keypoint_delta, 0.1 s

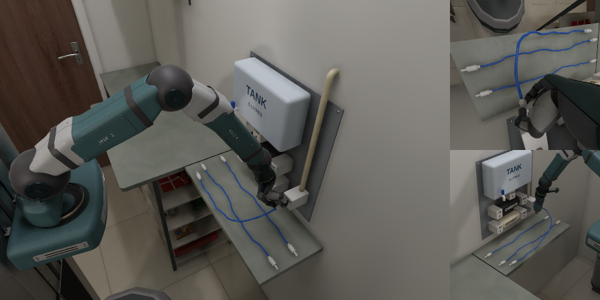R 193 794 624, 75 62 -23, -46 74 49, 3, tips 17 32 107, 18 57 109, 7 45 63. Camera 1775, 0 65 76, 100 0 0

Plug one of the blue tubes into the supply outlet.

R501500501497502502501496497t502522482i506473479m500500500
